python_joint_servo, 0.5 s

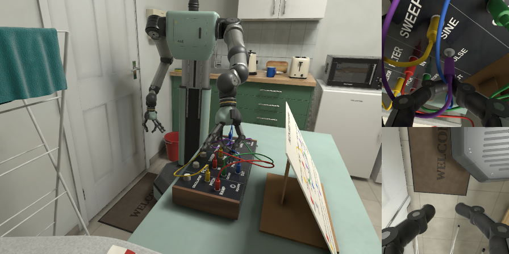R joints -56 1 7 106 -8 -43 -87, 87 -275 630, 12 -5 -99, 1 100 -5, 25, tips 0 -22 145, 23 102 129, 0 20 147, -23 102 129. L joints 64 12 -28 26 -31 -55 -30, 837 328 917, 43 14 -89, -35 94 -3, 0, tips 0 11 142, 23 -93 137, 0 -1 143, -23 -93 137. Torso joints 807. Base. Camera 1573 343 1281, -91 -19 -36, -21 98 1
right.servo_j([-0.974, 0.023, 0.130, 1.857, -0.134, -0.757, -1.510])
right.gripper.move(0.025)
right.move_thumb(0.000, -0.022, 0.145)
right.move_index(0.023, 0.102, 0.129)
right.move_middle(0.000, 0.020, 0.147)
right.move_ring(-0.023, 0.102, 0.129)
left.servo_j([1.115, 0.214, -0.483, 0.452, -0.545, -0.967, -0.519])
left.gripper.move(0.000)
left.move_thumb(0.000, 0.011, 0.142)
left.move_index(0.023, -0.093, 0.137)
left.move_middle(0.000, -0.001, 0.143)
left.move_ring(-0.023, -0.093, 0.137)
torso.move(0.807)
base.move(0.000, 0.000, 0.000)

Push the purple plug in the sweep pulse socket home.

right.move_middle(0.000, 0.021, 0.147)
left.servo_j([1.110, 0.217, -0.482, 0.464, -0.552, -0.974, -0.511])
left.move_thumb(0.000, 0.011, 0.143)
left.move_index(0.023, -0.102, 0.130)
left.move_middle(0.000, 0.000, 0.143)
left.move_ring(-0.023, -0.102, 0.130)
